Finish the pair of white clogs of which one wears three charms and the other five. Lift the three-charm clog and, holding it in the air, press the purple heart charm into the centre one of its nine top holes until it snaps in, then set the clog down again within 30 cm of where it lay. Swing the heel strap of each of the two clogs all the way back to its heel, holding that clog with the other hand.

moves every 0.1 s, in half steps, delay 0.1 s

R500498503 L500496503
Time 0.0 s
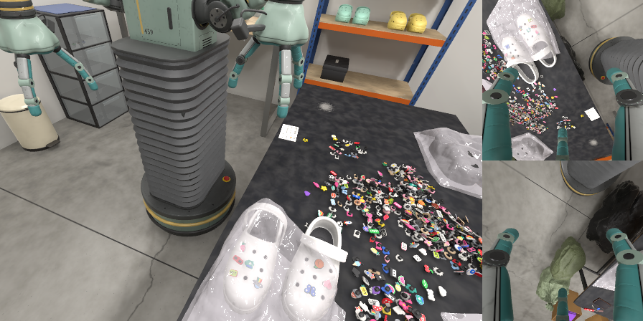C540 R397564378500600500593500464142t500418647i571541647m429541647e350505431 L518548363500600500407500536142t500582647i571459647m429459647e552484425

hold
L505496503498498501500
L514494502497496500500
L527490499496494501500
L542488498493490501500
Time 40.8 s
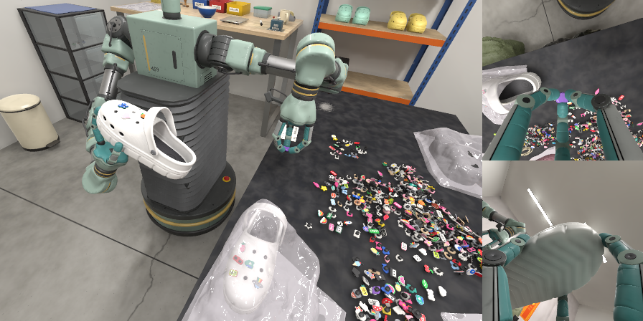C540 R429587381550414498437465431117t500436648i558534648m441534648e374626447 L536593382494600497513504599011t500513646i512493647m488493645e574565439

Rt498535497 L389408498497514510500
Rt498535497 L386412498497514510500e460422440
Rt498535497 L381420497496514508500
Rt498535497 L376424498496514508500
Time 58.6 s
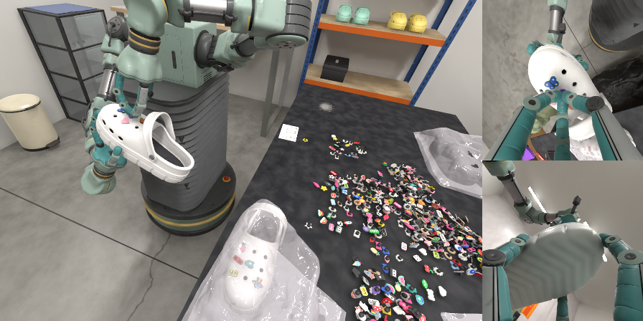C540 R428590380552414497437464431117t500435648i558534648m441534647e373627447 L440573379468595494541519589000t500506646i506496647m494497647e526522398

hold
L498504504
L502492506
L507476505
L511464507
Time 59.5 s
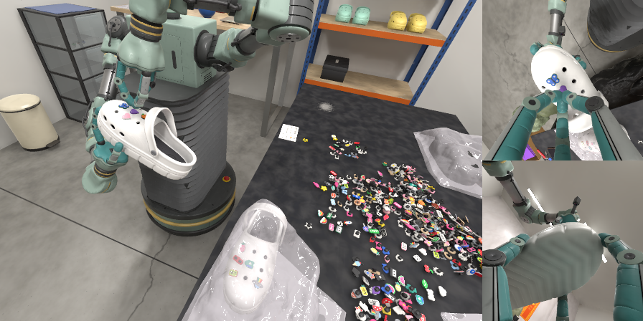C540 R429587380551414498437465431117t500435648i558533648m441534648e374626447 L442565380469595495541518589000t500506647i506496647m494496647e528519401

hold
hold
hold
Lt500494497i492505496m508505496
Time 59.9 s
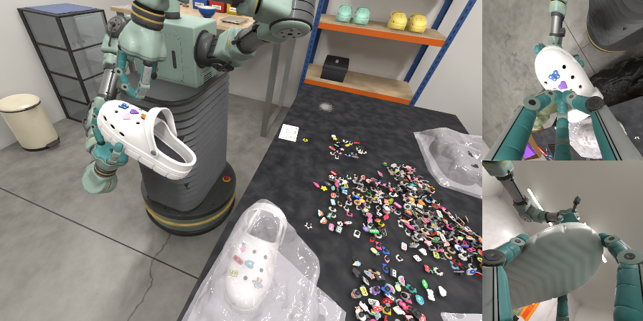C540 R429587381550414498437465431117t500435648i558533648m441534648e374626447 L443562380469595495541518589000t500507647i507496647m494496648e528518402

Lt500496498i495503497m506504497
Li495503497m506503497
Lt500503501i501500500m500500499
Lt500525506i521488506m480488506
Lt500562504i551470504m450471504
Lt500562501i561465499m444467501
Lt500549494m457475496
Lt500524493i525486492m473485492
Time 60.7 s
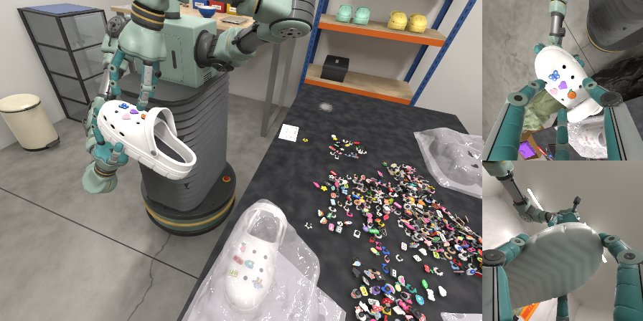C540 R429587380550414498437465431117t500435648i558533648m441534648e374626447 L443562380469595495541518589092t500557654i546473654m456474654e528518402

Li509495496
Lm492496497
hold
Lt500502500
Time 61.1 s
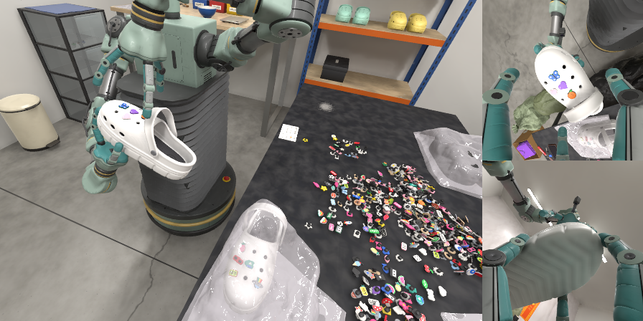C540 R429587380550414498437465431117t500435648i558533648m441534648e374626447 L443562380469595495541518589142t500581647i570459647m430460647e528518402

Lt500501500
L514502499505494503500t500494500i493504500m508505500
L541508488513484510500t500490501i494504501m507504501
L568516480524476517500t500496501i495503502m505503502
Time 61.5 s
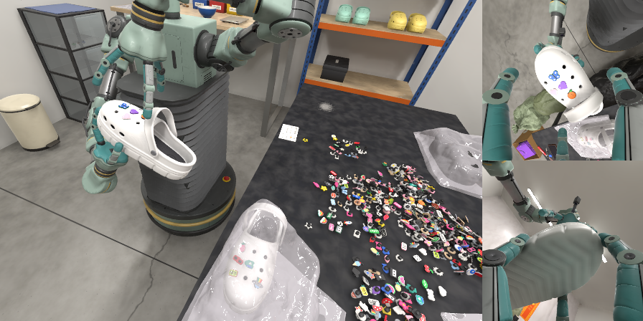C540 R429587381550414498437465431117t500435648i558533648m441534648e374626447 L444562380468595495541518589142t500581647i570460647m430460647e529518402

L584520474527472522500t500500499i500500499m500500499e579568516
L587524475531470524500t500499499i498501499m502501499e582576520
L584530474531470524500i499500498m501501498
L578534476531470524500t500496500i498501499m502502499
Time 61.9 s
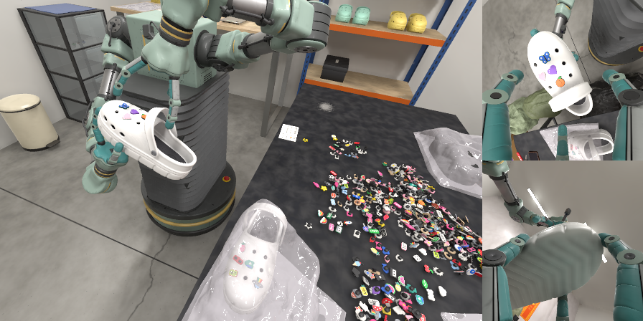C540 R429587380551414498437465431117t500435648i558533648m441534648e374626447 L456565376458591503526508596134t500576647i564463647m436463647e541527405

L575542476530470522500t500498501i498501501m502502501
L571548477530468522500t500494501i492505502m508505502
L568554477530468522500t500500501i498501500m502501500
L561564477531470524500t500497501i494503501m506503501e546556532
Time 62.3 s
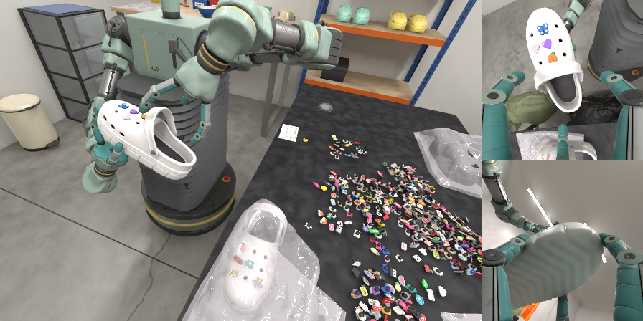C540 R429587381551414498437465431117t500435648i558533648m441534648e374626447 L468572372445583510508493599126t500572647i561465647m439465647e553539410

L549574482530470525500t500501499i503498499m497498499e539550530
L524582489526474520500e525534521
L489584499518482514500e507522502
L459580507e488506484
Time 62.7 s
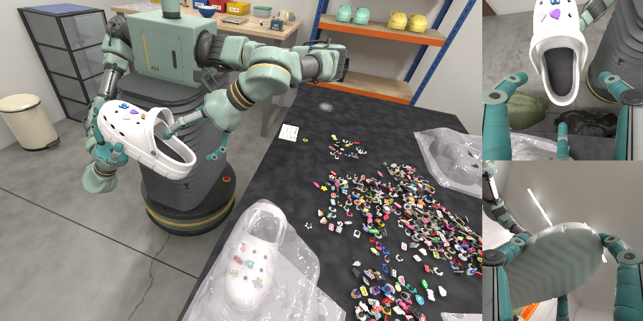C540 R429587380551414498437465431117t500435648i558533648m441534648e374626447 L476583369432572513494476597123t500570647i560465647m440466647e560547416

L442572513502496503500e477494475
L442562513e477492475
L449548512e477494475
L465534510
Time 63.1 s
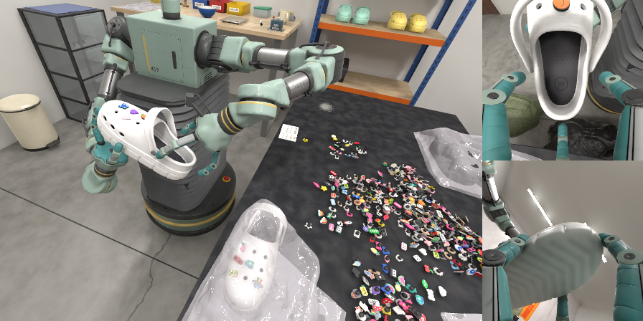C540 R429587380550414498437465431117t500435648i558533648m441534648e374627447 L469596369430570514491472595126t500571647i561464647m439465647e558547413

L478518507
hold
hold
Ri458477496m542474496
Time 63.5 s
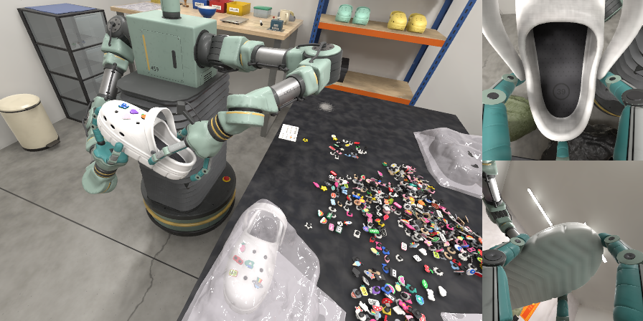C540 R429587380550414498437465431117t500435648i558533648m441534648e374626447 L464601370429570513490472596126t500571647i561464647m439465647e556547411

hold
L500496503
hold
Lt500494500i497502500m503501500
Lt500493500m504502500
Li497502500
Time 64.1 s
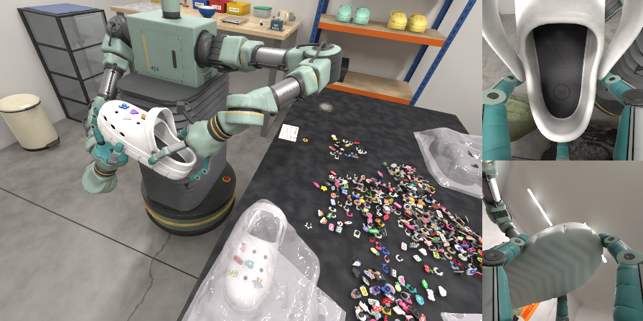C540 R429587381550414498437465431117t500435648i557533648m441533648e374626447 L464601370429570513490472596122t500568647i560465647m440465647e556547411

Lt500498500i497502500m504502500
Rm543475496 Li497502500m504502500
Lt500499500i497502500m504502500
Lt500498500i501500500m504502500
Lt500497500m504502500
Lt500497500m504502500
Lt500497500m504503500
Lt500497500m504503500
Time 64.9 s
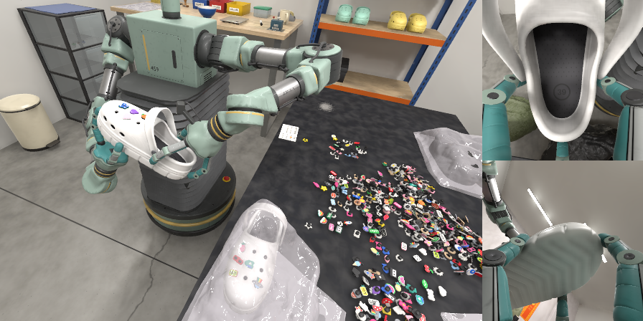C540 R429587381550414498437465431117t500435648i557533648m441533648e374626447 L464601370429570513490472596109t500562647i558467647m449470647e556547411

Ri459475496m544476496 Lm504503500
Lt500498500m499500500
Lt500503500m501500500
Lt500490500i484509501m516509499
Lt500477498i467519498m532519494
Lt500467495i456525492m542525487
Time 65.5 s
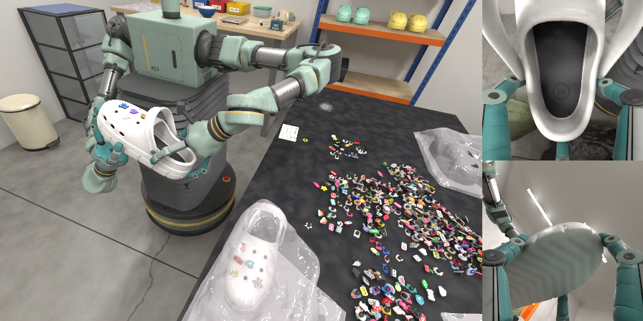C540 R429587381550414499437465430117t500435648i558533648m442534648e374626447 L464601370430570513490472596099t500556647i553469647m453472647e556547411

Ri457476495m542474495 Li461523492
L498496504
Lm538522488
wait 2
Rt500517500i478488501m522487501
Rt500501500i500500501m500500501
Rt500498500i501501500m499501500
Rt500497500i502501500m498501500
Rt500496500i502501500m497501500
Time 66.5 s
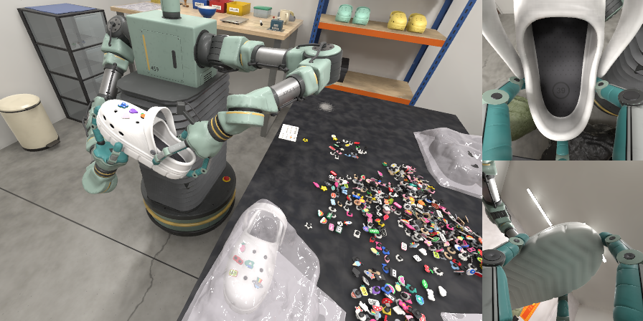C540 R429587381550413498437465431122t500433647i561534648m440536648e374626447 L464601370430570513490472596094t500554646i551470647m455474646e556547411

Rt500490500i507504500m493503500
Rt500490499i508505499m492504499
Rt500494499m496502499
Ri500501499m500500499
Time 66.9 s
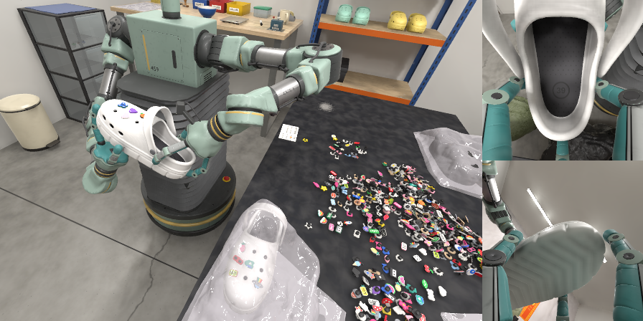C540 R429587381550414498437465431139t500423647i568539647m433539647e374626447 L464601370430570513490472596094t500554646i551470647m455474646e556547411

Li463524492m539521488
Ri498499500
hold
hold
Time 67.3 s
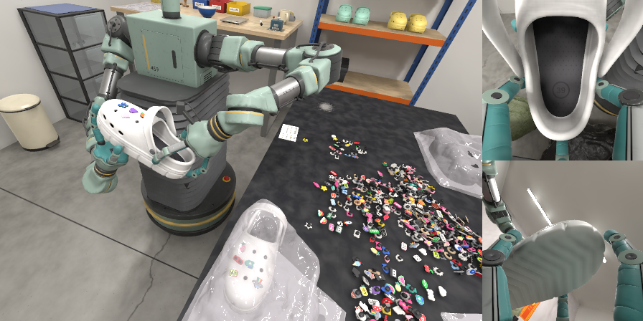C540 R429587381550414498437465431138t500423646i567539647m434539647e374626447 L464601370430570513490472596094t500554646i552471647m456473647e556547411

R487514506t500505500i496498500m504497500 L513472500
R471530512 L528452500500500500500
R452538536500500503500m504497500 L555440505500500497500
R446532561502502506500t500501500i501500500m501500500 L577448513499500493500
R475532568506502518500t500507502i490494502m511494502 L598474524499500486500
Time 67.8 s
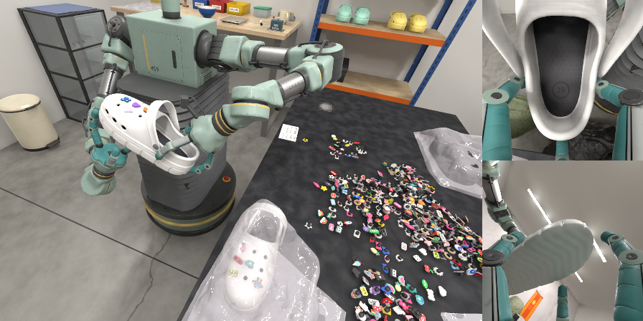C540 R425591382551414498437465431129t500428647i563537647m438536647e372627448 L468596370430570513490472596094t500554646i552471647m456473647e558546413

R517536560514504530500t500501500i498499500m501500500 L614500535498502481500i461523492m537522488
R556540545517504540500t500507502i489494502m511493502 L625522539497502477500
R576542535519506544500t500497499i503502498m495503499 L631530537497502477500
R584542528518506545500t500498499 L633530530496502475500
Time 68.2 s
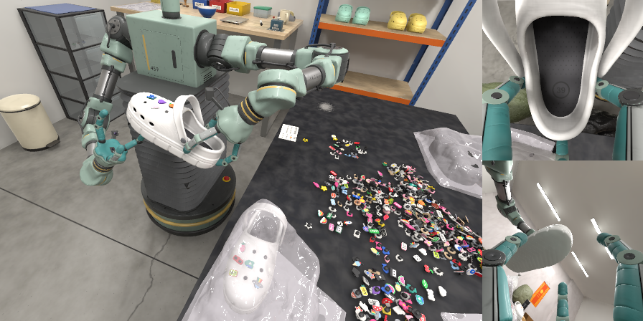C540 R425598391562422492441460430119t500431647i558534648m443533648e360633460 L486594375437577512488475596094t500554646i552471647m456474647e566552423

R585542527519506546500 L634530524497502474500
R584540526519506546500m497502499 L636526517497502474500
R585540527519506546500 L637526512497502474500
R587540526519506546500 L639524508497502474500
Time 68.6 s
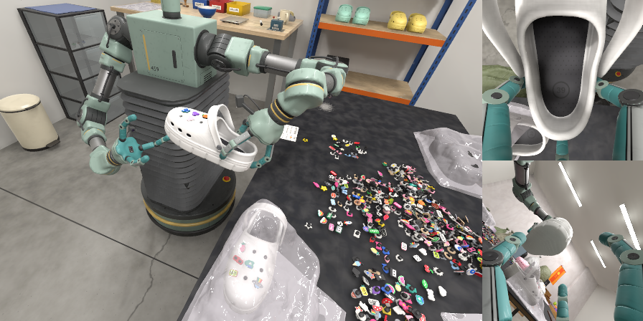C540 R440606395579442483450454427125t500429647i561535646m439535647e355634464 L508600379449585511486479597094t500554646i552471647m456474647e572563433

R587542526519506546500 L637524506497502474500
R587540526519506546500 L636522505497502474500
R587540526519506546500 L636524505497502474500
R587540526519506546500 L632532503496502475500
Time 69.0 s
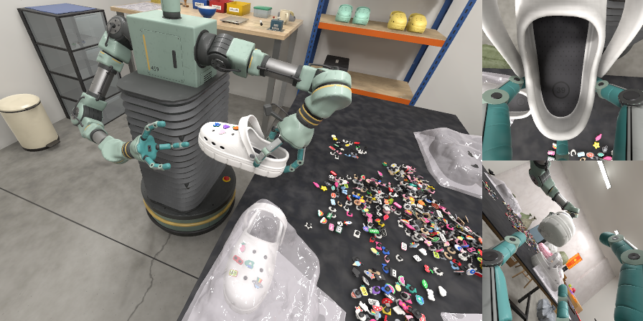C540 R455613399591466475460450423126t500429646i561535646m439536647e351631463 L531604379461592510484483597094t500554646i552471647m456474647e573571438

R588540525518506545500 L624544502497502477500e505518519
R593540521518506545500 L601566499498502484500e503522513
R598540517516506543500 L576586499499502488500
R597536507514506537500 L547594498
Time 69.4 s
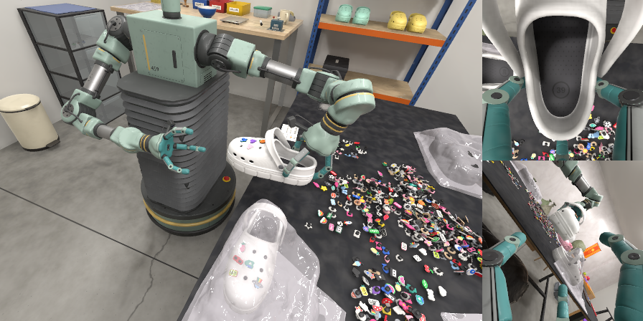C540 R473622403595496469472449419126t500429646i561536646m439536647e353620448 L553614379474596508483487598094t500554646i552471647m456474647e574576442

R597532500511504530500 L527592499
R593524488506504518500 L512578499
R588516482503502510500 L504564502
R584512477 L500546503500500500500
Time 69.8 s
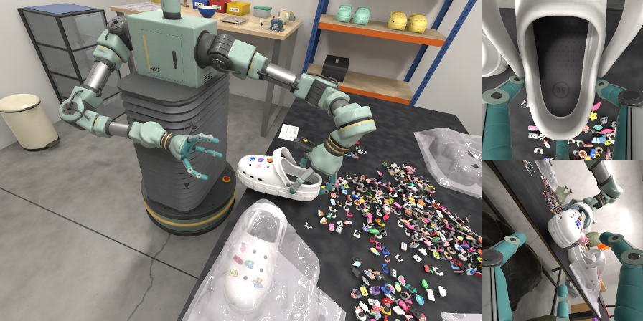C540 R487627403594512468477450416126t500429646i561536646m439536647e363614439 L558628379476597509483487598094t500554646i552471647m456474647e574581443

R578508476 L500532503
R555506482 L498518504i461522492m537523488
hold
R509498498
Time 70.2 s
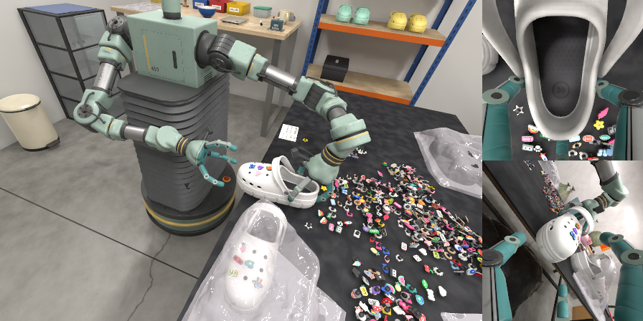C540 R500630399594514467478450416126t500429646i561536646m439536647e377614436 L558635379476597509483487598094t500554646i552471647m456474647e573584444

hold
hold
hold
R519500492 Lt500486499i480512499m520512497
R539502485 Lt500499500i500500501m500500501
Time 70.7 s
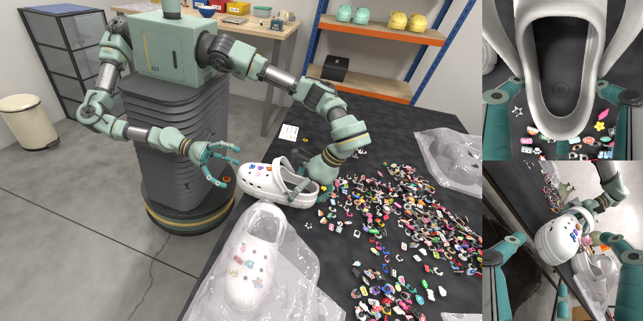C540 R502630399593514467478450416126t500429646i561536646m439536647e379614436 L558635379475596509484486598094t500554646i551470647m455474647e573584443

R554504478500498500500 Lt500502500i501499500m499499500
R554504478 Lt500503500i502499500m498499500
R546504481 L500498503t500504500i502499500m498499499
R536502487 Lt500509500i507497500m491495500
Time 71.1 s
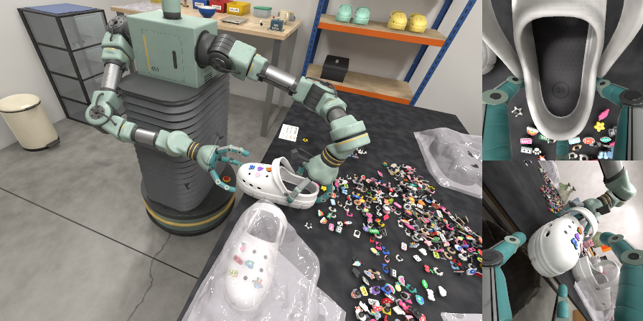C540 R510631395594514468479450416126t500429646i561536646m439536647e388613435 L558635379475597509483487598101t500557646i554468648m453472647e573584444

R529502492 Lt500511500i512494499m488493499
R525500493 Li508496499m490494500
Li503499499
Li497502499m498499500
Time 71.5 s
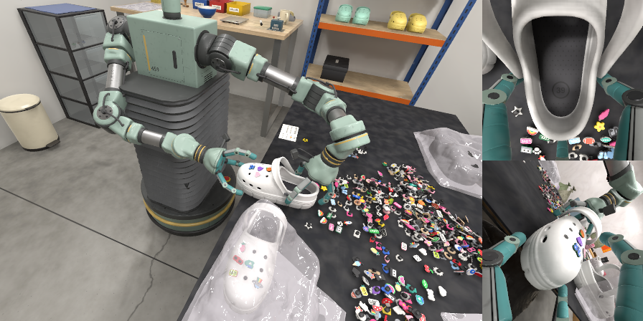C540 R515632393594514468479450416126t500429646i561536646m439536647e393613435 L558636379476597509483487598123t500568646i563463647m442466647e573584444

R501498502 Li496503500
hold
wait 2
Rt500507501i494496501m506496501
hold
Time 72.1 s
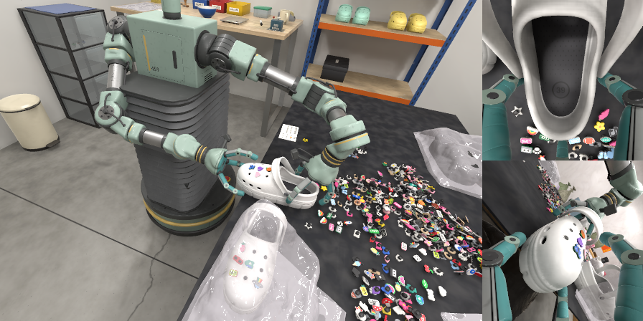C540 R515632393594514468479450416124t500430647i561535646m439535647e394613435 L558636379476597509483487598121t500568646i559466647m441466647e573585444

Ri494496501
Rt500504500i494497501m504498500
Rt500503500i494497501m503498500
Rt500503500i494497501m503498500
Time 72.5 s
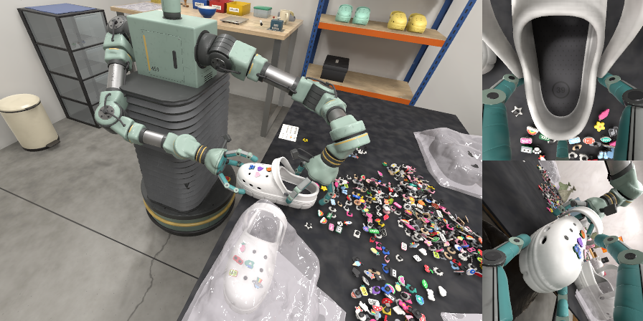C540 R515632393594514468479450416110t500437647i554531647m445532647e394613435 L558635379476597509483487598121t500568646i559466647m441466647e573584444

Rt500504500i494496500m503498500
Rt500505500i494496500
Rt500506500i494496500m502499499
Rt500507501i494497500m503499500
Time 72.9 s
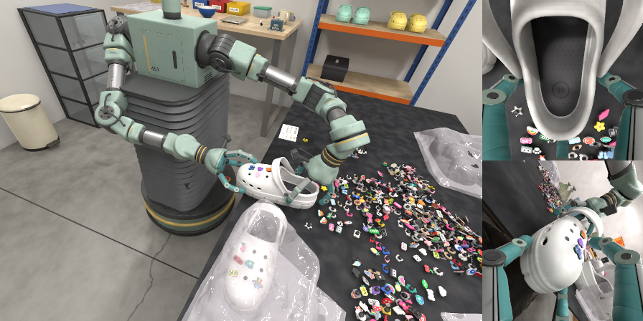C540 R515632393594514468479450416101t500440647i547527648m448530647e394613435 L558635379476597509483487598121t500568646i559466647m441466647e573584444

Rt500507501i494497500m503498500
Rt500507500i494497500m505497500
Rt500505500i494497500m505495501
Rt500503499i494497499m505494500
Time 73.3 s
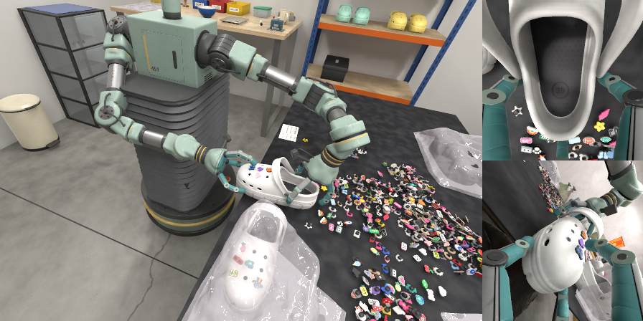C540 R515632393594514468479450416094t500443648i540523648m448531647e394613435 L558635379476597509483487598121t500568646i559466647m441466647e573584444

Rt500502499i494496499m504493500 L503478500t500495501i496502500m504503500
L512444499
L512412499497506500500t500496500
L501396502496516501500t500498500i497503500m504502500
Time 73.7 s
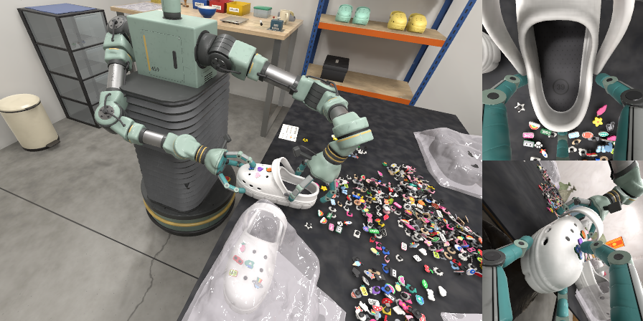C540 R515632393594514468479450416090t500441647i534520647m448529647e394613435 L560631378476597509483487598113t500564647i556467647m444468647e573583444

L485400507494528499500i496503500m504502500
L470416514492536499500t500498500m504502500
L460430517492542499500t500497500i496502500m504503500
L456440519490544500500t500496500i496502500m504503500
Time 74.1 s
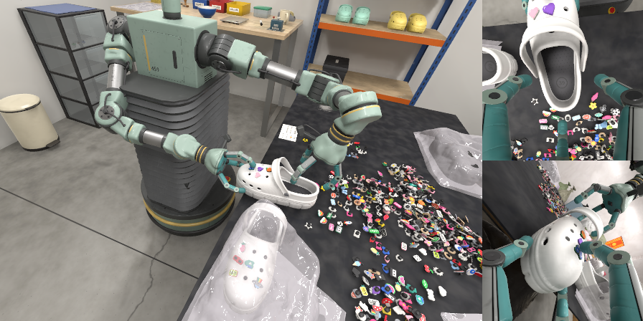C540 R515632393594514468478450416089t500441646i534519647m448529647e394613435 L557616379477597508498491600106t500562647i553470647m448470647e574576442

L454446519490546500500i496502500m504503500
L452452520490546500500t500497500i496502500m504502500
L452456520490546500500t500497500i496502500m504502500
L452460520490546500500t500496500i496502500m504502500e501478494
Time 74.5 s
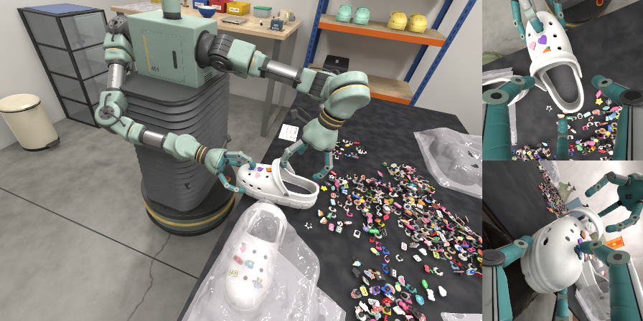C540 R515632393594514468478450416089t500441646i534519647m448529647e394613435 L550608381479598508524497597097t500559647i548472647m453473647e574574442

L454466519490546500500t500496500i496502500m504502500e501478494
L452470520490546500500t500496500i496503500m504502500
L452476520490546500500t500497500i496503500m504502500
L454478519490546500500t500497500i496503500m504502500
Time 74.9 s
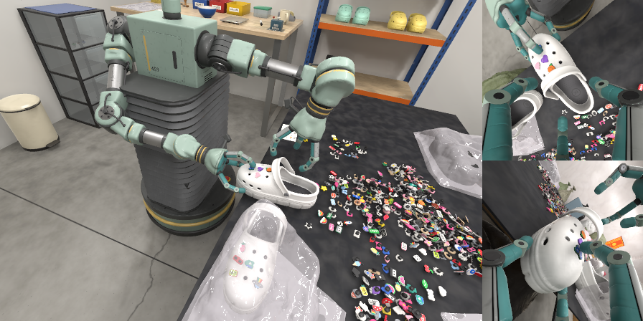C540 R515632393594514468478450416089t500441646i534519647m448529647e394613435 L542603384482598507549502587087t500554647i544475647m457475647e575571441

L454480519488546501500t500496500i496502500m504502500
L455482520488546501500t500495500i496502500m504503500
L461484518491538502500t500495500i496502500m504503500
Lt500495500i496502500m504503500
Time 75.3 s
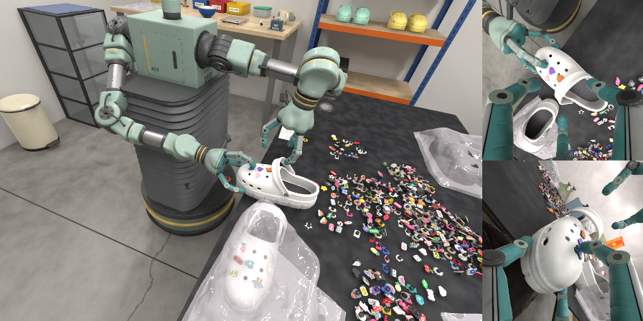C540 R515632393594514468479450416089t500441646i534519647m448529647e394613435 L535600387483598506570508571077t500549647i540477647m461478647e574570440

Lt500495500i496502500m504502500
Lt500495500i495503500m505502500
Lt500495500m505502500
Lt500495500i495503500m505502500
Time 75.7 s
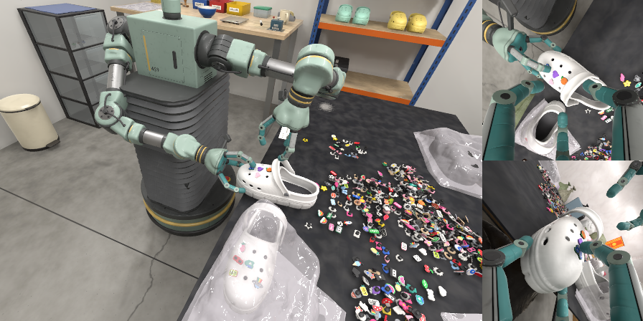C540 R515632393594514468479450416089t500441646i534519647m448529647e394613435 L533600387483598506574509566066t500543647i535480647m466480647e574570440

Lt500495500i495503500m504503500
L500496503499500498500t500495500i495503500m504503500
Lt500495500i495503500m504503500
Lt500497501i498501501m502501501
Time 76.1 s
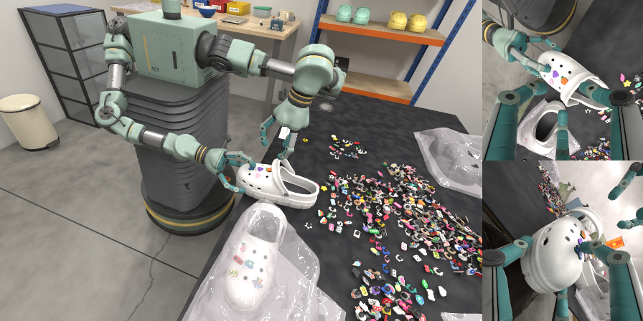C540 R515632393594514468479450416089t500441646i534519647m448529647e394613435 L533600387484598506574509566054t500537647i530483647m471483647e574570440

Lt500497502i498501501m503501501
Lt500497501i498501501m503501501
Lt500497501
Lt500497501i498501501m502502501
